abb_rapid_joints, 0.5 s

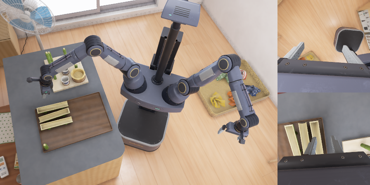R joints 37 25 -22 78 -3 43 1, 371 -670 181, 17 -26 -95, -82 -57 0, 40. L joints 40 2 0 95 -16 71 -36, 307 497 275, 0 0 -100, 0 -100 0, 110. Torso joints 536. Camera 938 -37 1509, -51 -4 -86, -27 95 12
T_ROB_R: MoveAbsJ [37.5,25.2,-21.6,78.5,-2.7,43.0,0.6], vmax, fine, tool0;
T_ROB_R: g_MoveTo 39.9;
T_ROB_L: MoveAbsJ [40.3,1.8,0.3,95.2,-16.2,70.6,-36.2], vmax, fine, tool0;
T_ROB_L: g_MoveTo 110.0;
Set_torso [536.2];

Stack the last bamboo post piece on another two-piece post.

T_ROB_R: MoveAbsJ [28.0,36.2,-20.5,69.6,-5.4,44.1,7.5], vmax, fine, tool0;
T_ROB_L: MoveAbsJ [40.3,1.8,0.3,95.2,-16.2,70.6,-36.3], vmax, fine, tool0;
